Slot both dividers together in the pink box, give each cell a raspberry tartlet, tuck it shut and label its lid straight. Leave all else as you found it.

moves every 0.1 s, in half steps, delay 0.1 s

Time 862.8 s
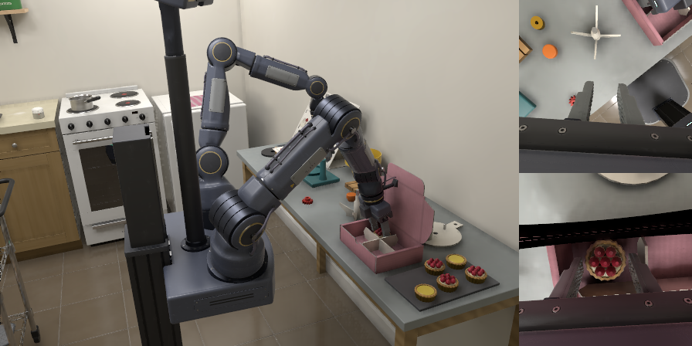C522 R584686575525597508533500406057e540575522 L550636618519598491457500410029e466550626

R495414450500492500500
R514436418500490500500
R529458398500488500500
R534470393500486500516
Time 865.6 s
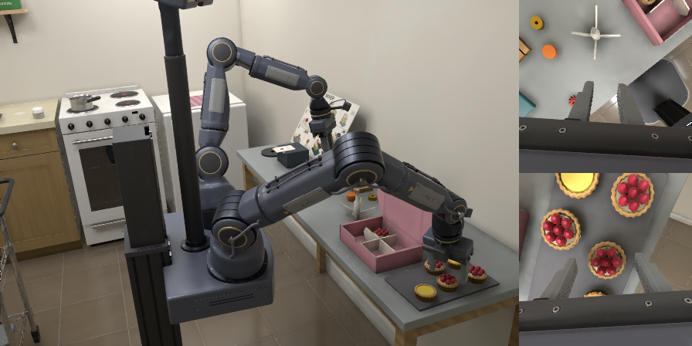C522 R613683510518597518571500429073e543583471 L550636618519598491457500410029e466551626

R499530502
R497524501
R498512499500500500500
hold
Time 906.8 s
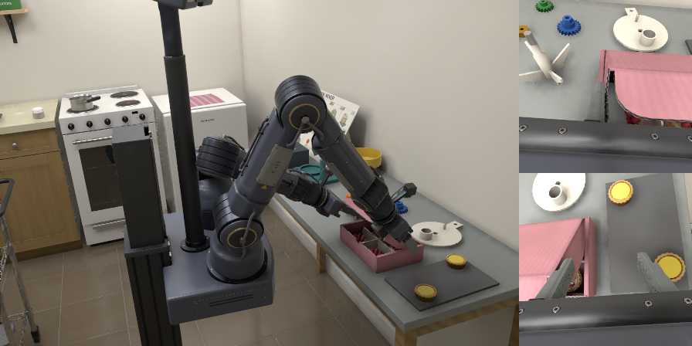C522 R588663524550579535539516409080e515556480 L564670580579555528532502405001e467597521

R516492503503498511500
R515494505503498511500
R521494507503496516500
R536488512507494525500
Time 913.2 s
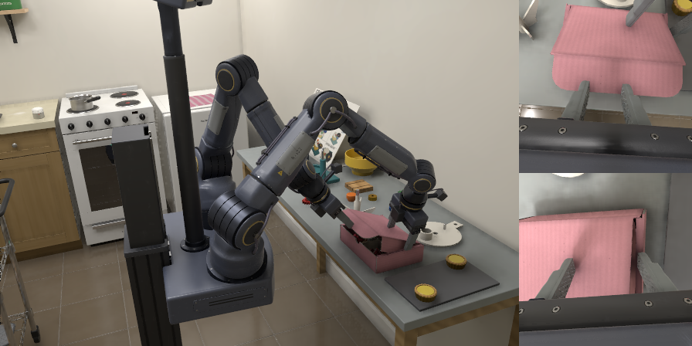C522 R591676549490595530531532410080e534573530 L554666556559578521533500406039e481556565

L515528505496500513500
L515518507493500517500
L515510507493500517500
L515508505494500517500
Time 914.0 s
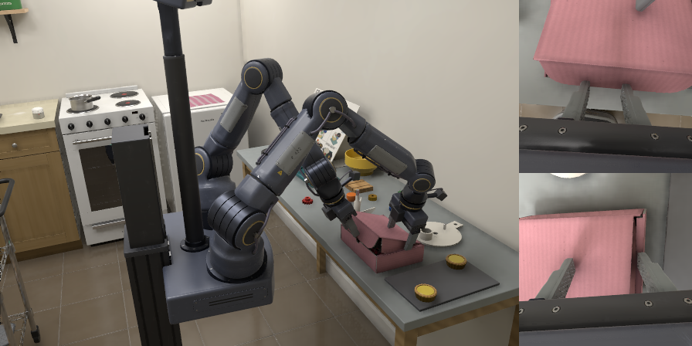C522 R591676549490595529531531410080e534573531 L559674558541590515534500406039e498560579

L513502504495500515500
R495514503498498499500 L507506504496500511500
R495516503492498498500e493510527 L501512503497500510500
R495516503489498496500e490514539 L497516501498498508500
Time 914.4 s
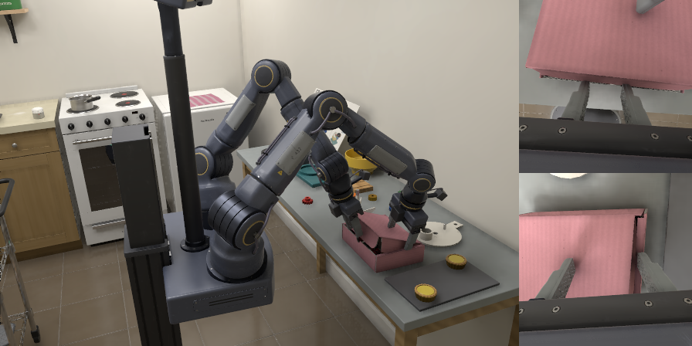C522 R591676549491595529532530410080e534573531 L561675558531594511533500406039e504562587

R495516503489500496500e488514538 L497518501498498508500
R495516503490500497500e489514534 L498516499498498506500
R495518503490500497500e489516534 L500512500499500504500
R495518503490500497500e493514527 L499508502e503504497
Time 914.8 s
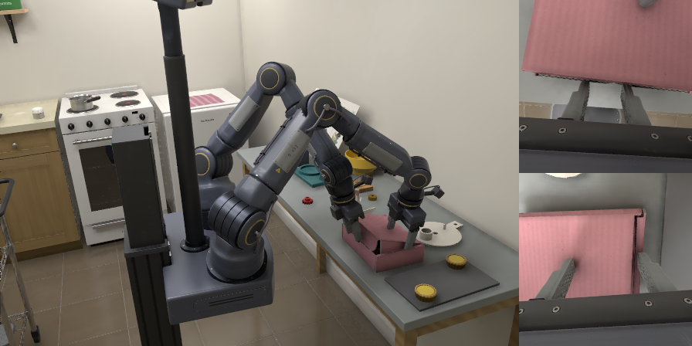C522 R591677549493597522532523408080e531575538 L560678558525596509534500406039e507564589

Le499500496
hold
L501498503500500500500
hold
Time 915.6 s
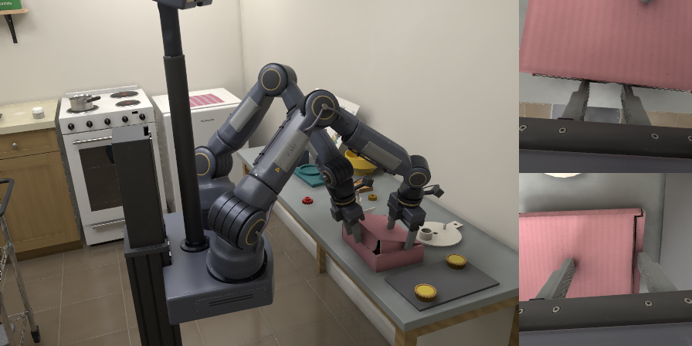C522 R591676549493598521532522408080e530576539 L560680558524597509533500406039e508565589

R494522504489500494500 L454470538506500483500
R494524504483500493500e483522547 L451462566507500479500e419448497
R494530504475500492500e471534570 L454458584507500477500e412450499
R494534506470500490500e465544581 L458462585509500478500
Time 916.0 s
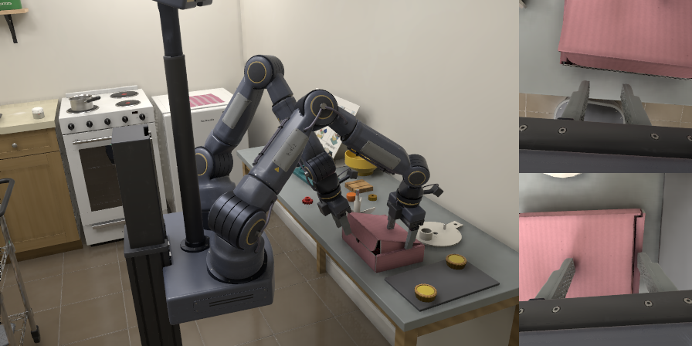C522 R591676549494598518533519408080e529576542 L552674565535593512534500406039e496557587

R494540506471500491500e468544574 L468470567507500483500
R492544506476502490500e473542565 L478478548504500489500
Re482536549 L492490525502500494500
R492548504485502495500
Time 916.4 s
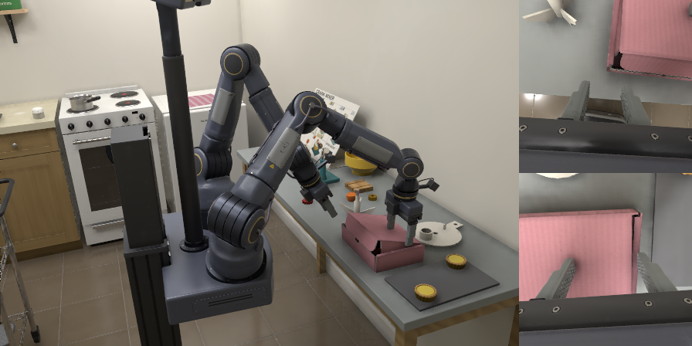C522 R591675549498600507534507406079e524580551 L545668579546587516533499406039e482550588

R502502501500500500500 L504502499499500502500
hold
R504500499 L501498498
hold
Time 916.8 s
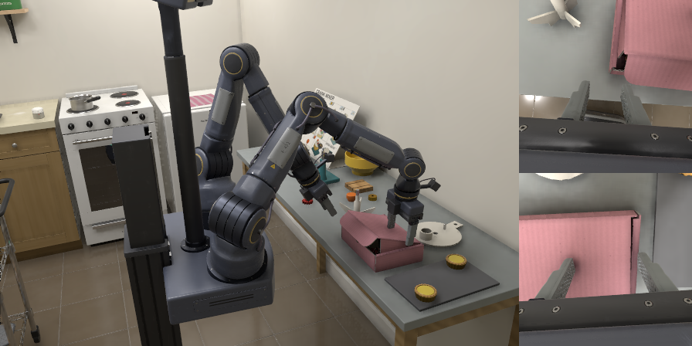C522 R592675550497600509534509406080e524580551 L546668580546587516533499406039e481550588

hold
L498500499
L499500497
R499500497506500502500 L504500482501500498500
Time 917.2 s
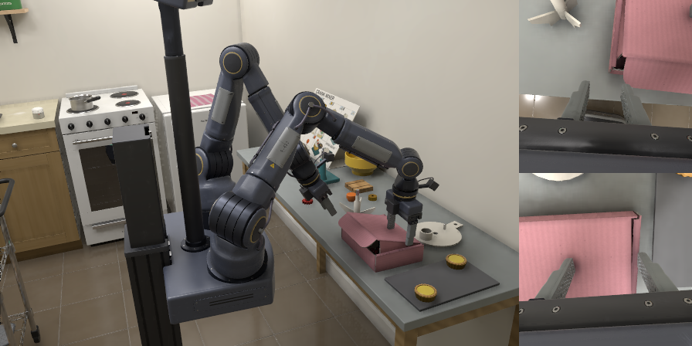C522 R592675550498600506534507406080e523580552 L545668580546587516533499406039e481550588

R498500499513502504500 L508498463501502496500
R498498499523504507500 L517496434502502492500
R498498499527506509500 L524494411503502490500e511516434
R498508499523504507500 L534502402505504491500e516524423
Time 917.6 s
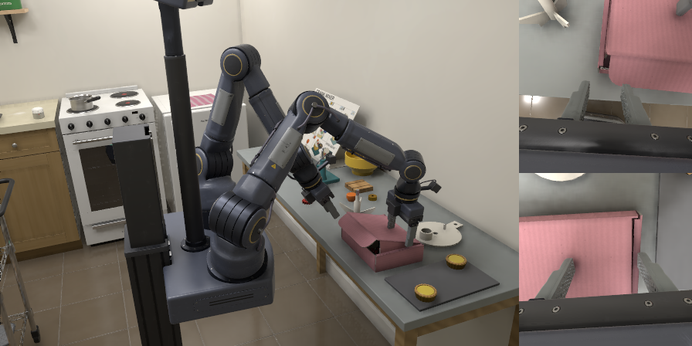C522 R591675550496599515532515406080e526579548 L547667573549586516532499405039e482551583

R500518500513502504500 L540510408505504491500
R499516502 L539522439501502496500
L531530474496502505500
L523530499494500513500
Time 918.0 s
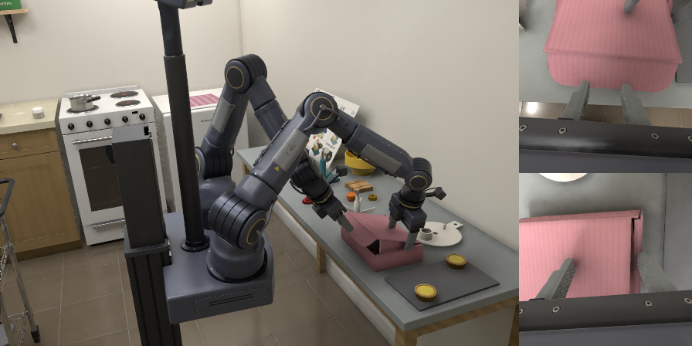C522 R591677550492596526529527408080e530578543 L555669555553583518531501405039e487556569

L517520506496500513500
L513512506496500513500
L515510507496500513500
L517506507495500515500
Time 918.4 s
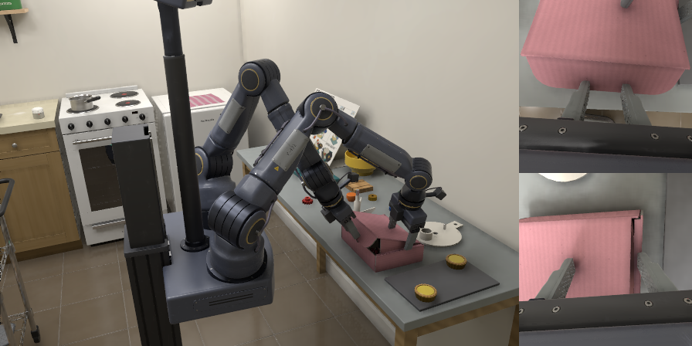C522 R591677550492596525529527408080e530579543 L559674555545588515530500405039e496560574

L517504506495500515500
R497510501 L517502506494500513500
L517502507495500509500
L512500508498500506500
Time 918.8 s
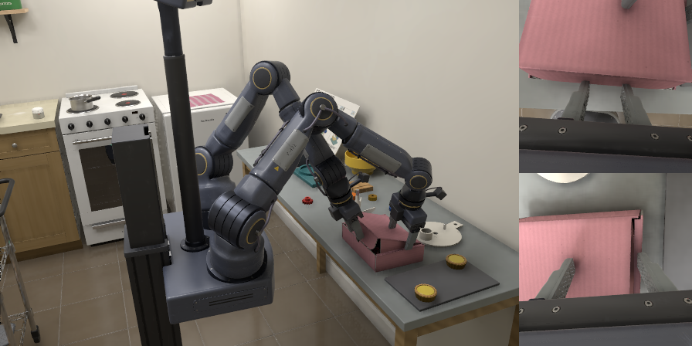C522 R592677550492596525529526408080e530579543 L562675555535593511530500405039e503562583

hold
hold
hold
R496512501498498499500 L503506503499500502500
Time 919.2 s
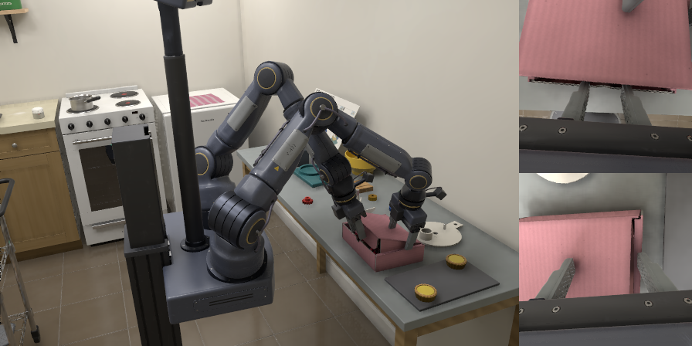C522 R592677550493596525529526408080e530579544 L563676556532594510530500405039e505563586

R497512501494498498500 L501516504498502506500
R497514503490498497500 L501518504498502508500
R497514503490500497500 L499514504498500508500
R496514501492500498500 L499506502498500506500
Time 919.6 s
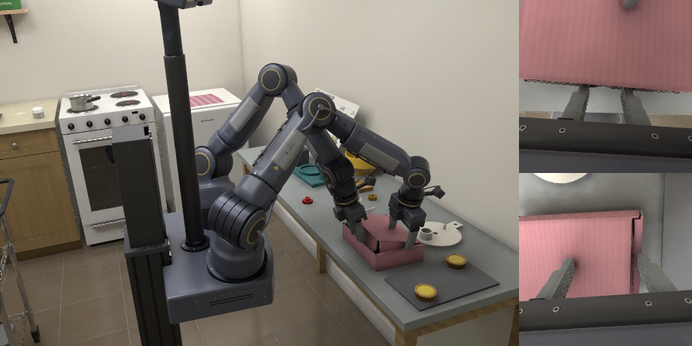C522 R592677550494598520530521407080e529579546 L563679556528596508529500404039e508565588

R496512501494500498500 L501504503499500504500
R496512501496500499500 L502502501499500502500
hold
L501498503
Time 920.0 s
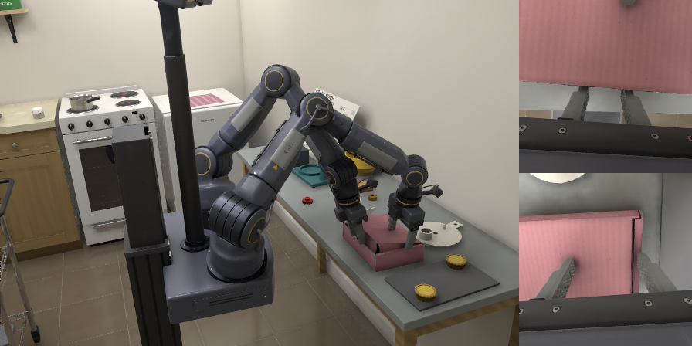C522 R592678550495598517530518406080e528580548 L563680556525597507529500404039e510567590

hold
L499496504
L482488509502498494500e476480488
R496510501498500499500 L465480518504498489500
R496512501494500498500 L454468546506500481500
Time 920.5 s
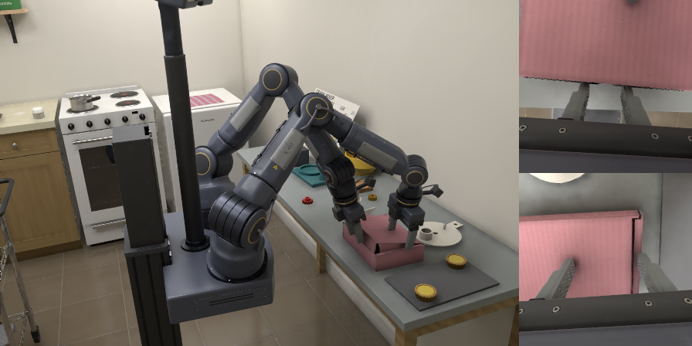C522 R592678550495598517530518406080e528580548 L561678557527596508530500404039e508565589

R496514501489500496500 L450464576507500477500
R495518503481502494500 L453460594507498477500
R495520503477502493500 L457462595507498477500e417456505
R496518501481500494500 L464468579506500481500e430468501
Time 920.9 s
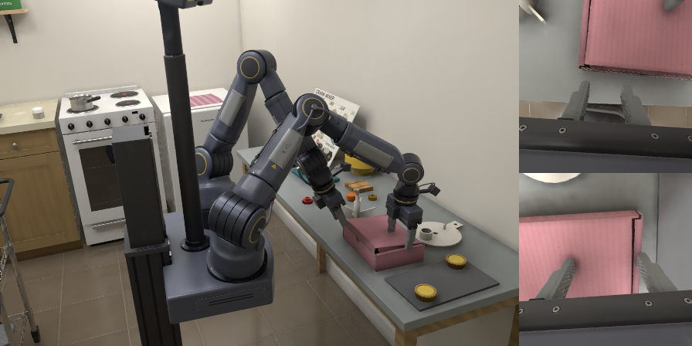C522 R592679550498600507530507405080e525581552 L551671573541590513530500405039e493555589

R496516501487500496500 L475478551504500489500e454480500
L487488527504498495500e477492499
Le494498498
hold
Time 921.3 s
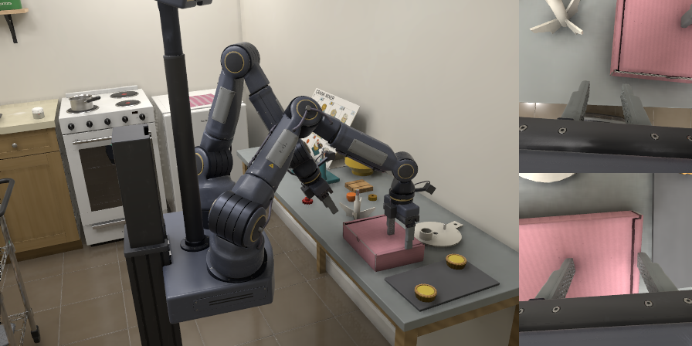C522 R592680550502600499531498405080e522584557 L547667583548587515530500405039e482550590

hold
hold
L498500499
R496502501 L505498510500500500496
R496486501 L516494528
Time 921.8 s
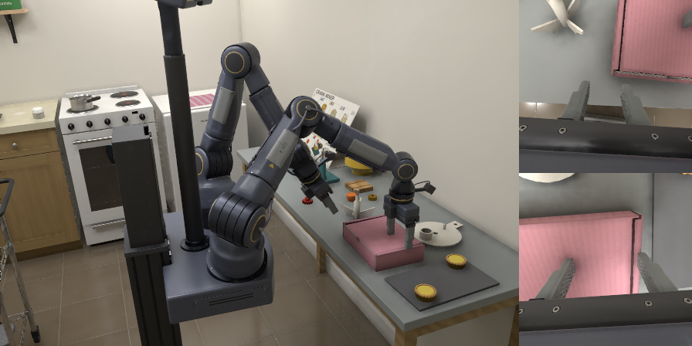C522 R592680550502600499531498405080e522584557 L547667583548587515530500405039e482550590

R494458498500500500460e485488501 L528490555499498497500
R492426493500498500460e470484507 L537486581494494494500
R482414484500494500460e466472502 L536484596489488490500
R472424468500490500460e466458487 L526486601486484485500
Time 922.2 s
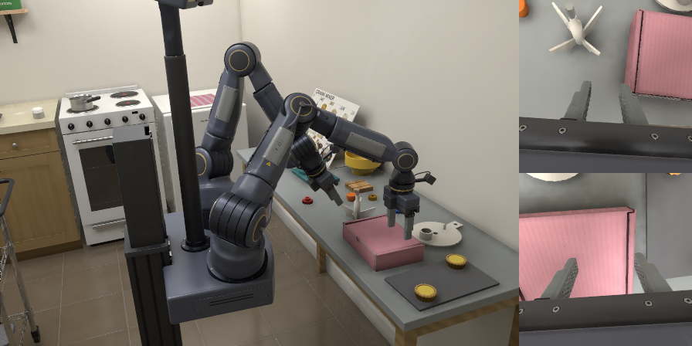C522 R591670549501600499532499405065e518582558 L554666596549586514533496406035e483550597

R466438455500486500468e468450477 L514490595486484485500e495500542
R464448448498484499500e471454474 L501492587485484487500
R463454450497482501500 L496492589483482486500
R470466463499486502500 L493492582485482487500
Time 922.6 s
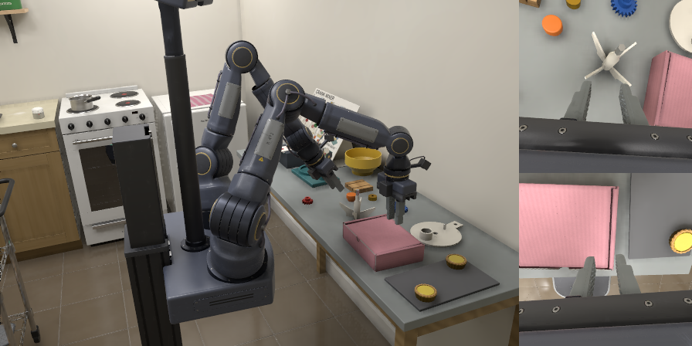C522 R584657541502600499541498409025e511572554 L556664615556582511543483412035e481550609

R479476472500490500500 L489492579485484487500
R486484479500494500500 L485494573487486487500
R489490488 L483496572487486487500
R494494494 L480498567489486488500
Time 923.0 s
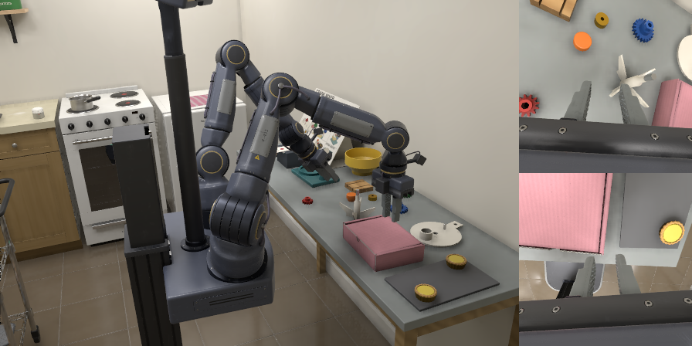C522 R580652535501600499547498412025e507567550 L554663632562578510551469419035e473553628

R499498497 L479498567489486488500
L477498564489486490500
L478498562489486490500
L476498562489488490500
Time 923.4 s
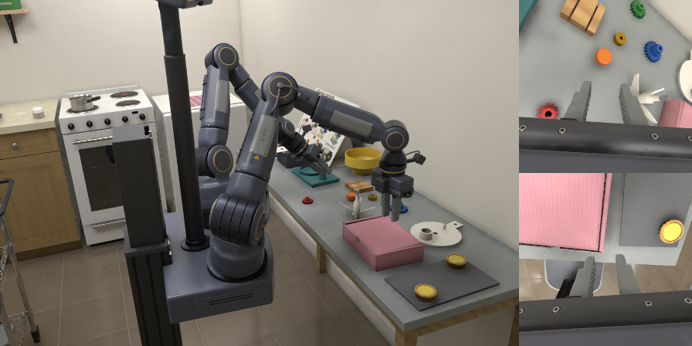C522 R580652535501600499547498412025e507566549 L550662645567574510556459428035e464557641

L475498563489488490500
L472496567489486488500
L470498568487486487500
L465498577487484487500
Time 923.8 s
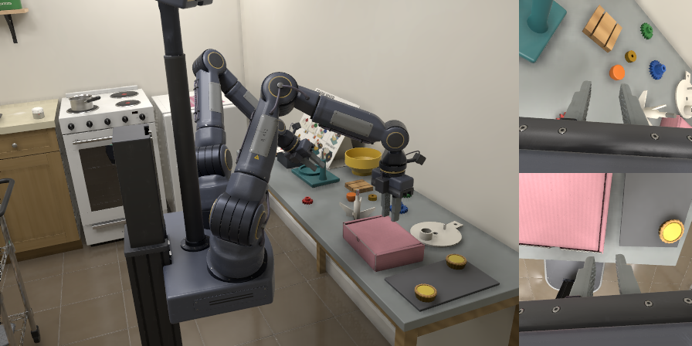C522 R580652535501600499547498412025e507566549 L545662659572569510558449437035e452563650

L459498588483482486500
L452496596482480484500
L447496599482480484500
L443498599482478484500
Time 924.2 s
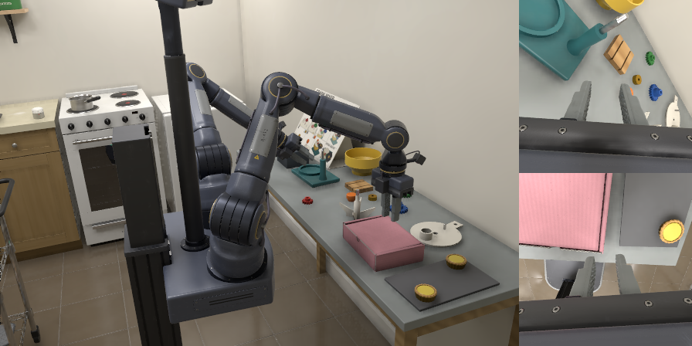C522 R580652535501600499547498412025e507566549 L537662677577563511559436451035e434574659

L443500597482478484500
L443498597483478482500
L442498595483480482500
L440498594482478484500
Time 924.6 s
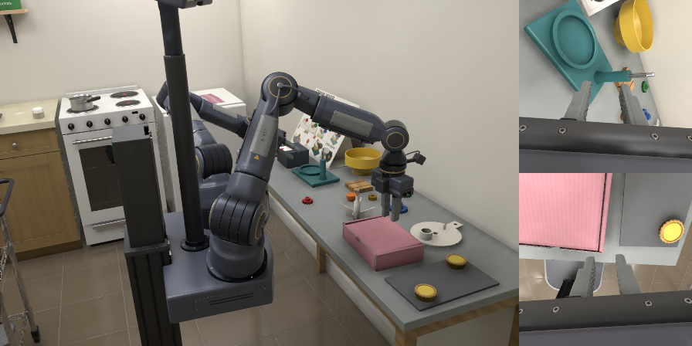C522 R580652535501600499547498412025e507566549 L525662698582555516557424470035e416589662

L438498595480478483500
L438498594481478481500
L438500594481476481500
L439498592481478481500
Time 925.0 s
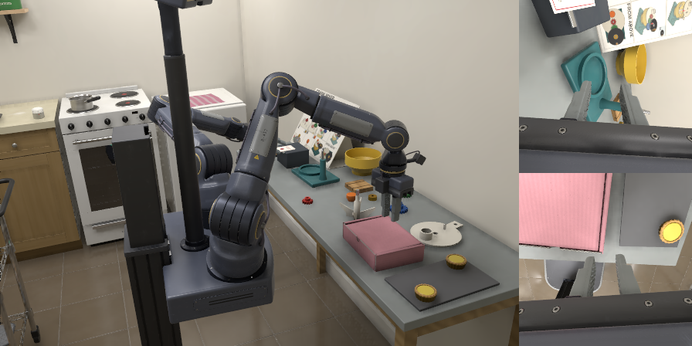C522 R580652535501600499547498412025e507566549 L513662718586547522550414489035e406602662

L438498595480478483500
L442498588482480484500
L457496568485484487500
L471498545492488491500
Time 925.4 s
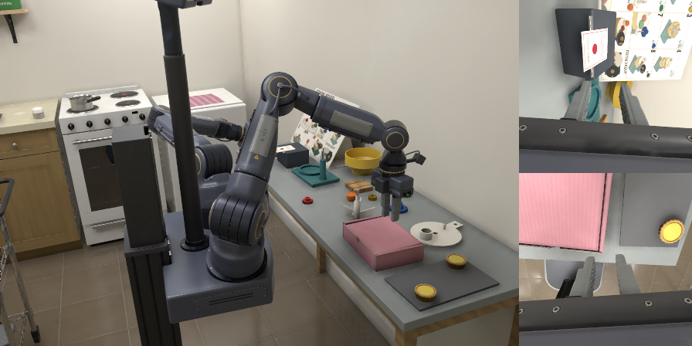C522 R580652535501600499547498412025e507566549 L501662738587540528539408509035e403610663

L487496521497494497500
L494498504
hold
hold
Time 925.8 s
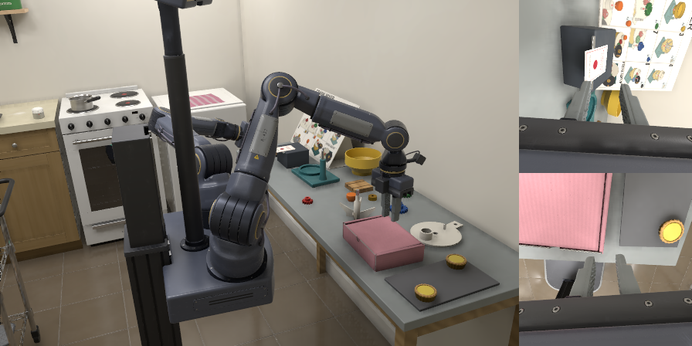C522 R580652535501600499547498412025e507566549 L498662742587539530537408513035e404612664

hold
hold
R499500496 L499498496
R500500494 L500498494
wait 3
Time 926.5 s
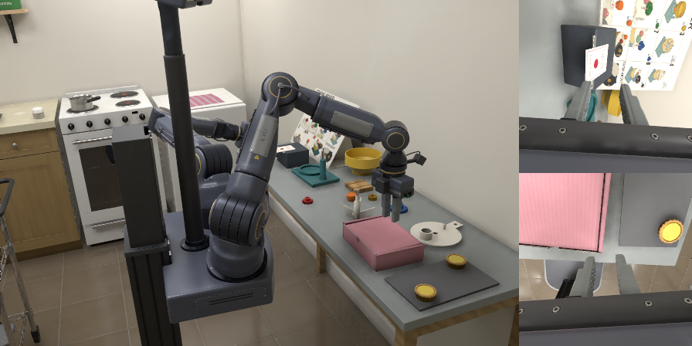C522 R580652535501600499547498412025e507566549 L498662742587539531537408513035e403612664

L503520503
L512544508
R499500497 L532554517
L550544522500500500490
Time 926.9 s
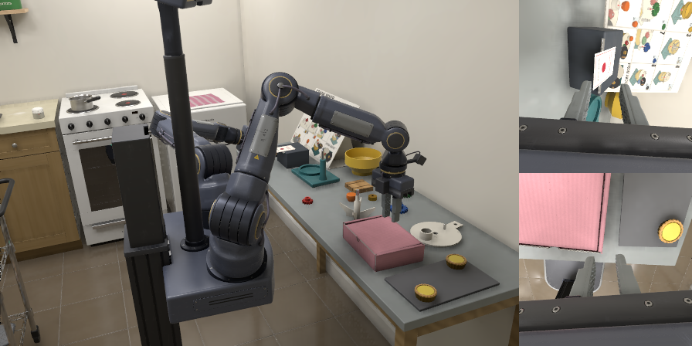C522 R580652535501600499547498412025e507566549 L500668743587539530537408513035e405616665

L552526521
L543508516
L525498508
hold
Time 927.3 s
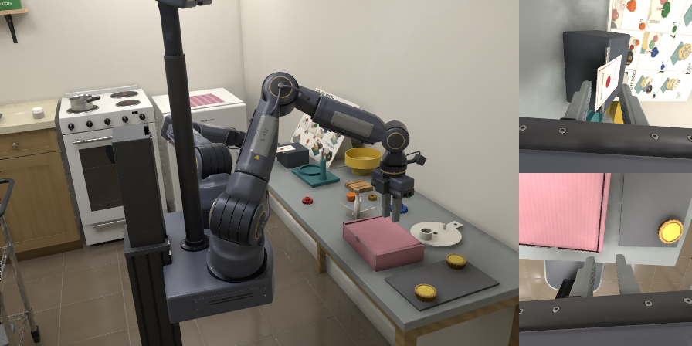C522 R580652535501600499547498412025e507566549 L510673747587539530537408513031e413622672

hold
L497496497500500500474
hold
L499498497
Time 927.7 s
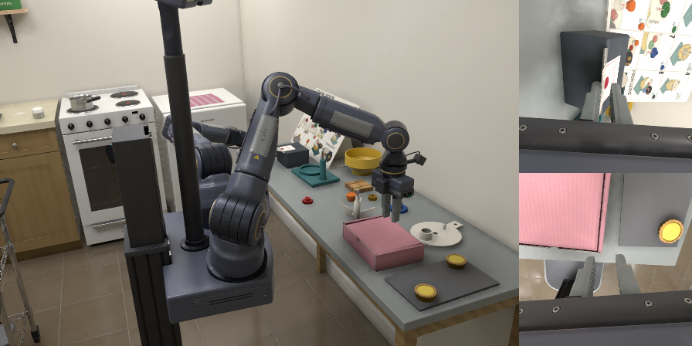C522 R580652535501600499547498412025e507566549 L511673748587539530537408513004e414622672

hold
hold
hold
L495478496
L489458494
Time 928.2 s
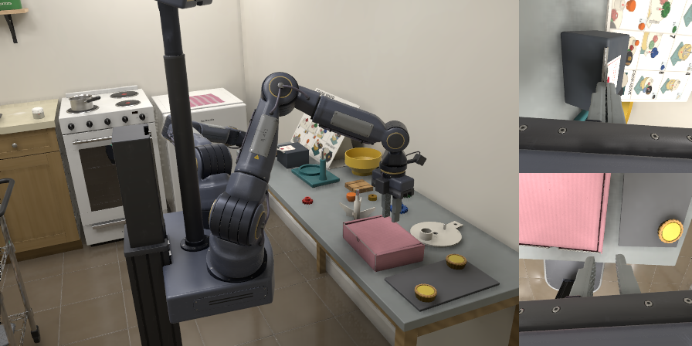C522 R580652535501600499547498412025e507566549 L510673747587539530537408513000e414622672

L483444493
L485438489
L493434477
L502434461
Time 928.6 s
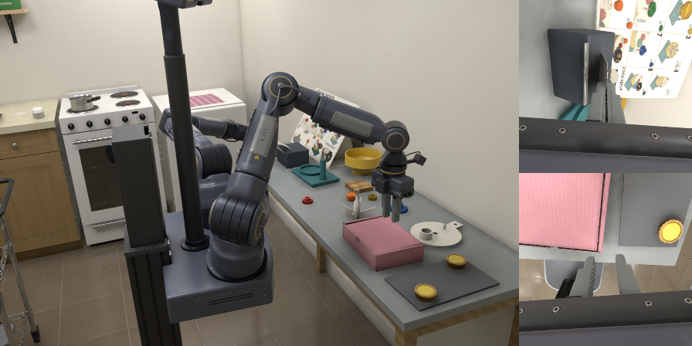C522 R580652535501600499547498412025e507566549 L508663746587539530537408513000e412614670

L518436438
L532438422499502502500
L541442412
L546446410
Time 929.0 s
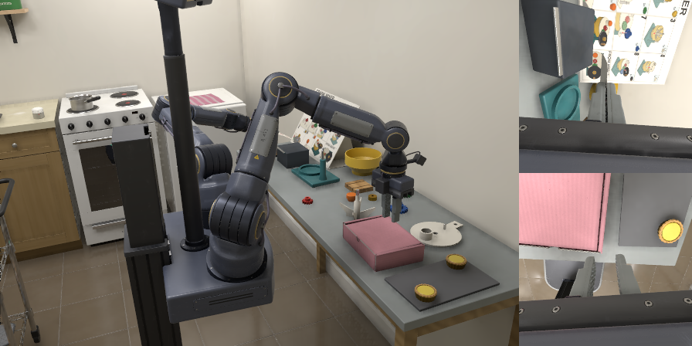C522 R580652535501600499547498412025e507566549 L511650735587540530538408513000e409601664

L549450407
L549456407499502502500
L554460404
L555464406
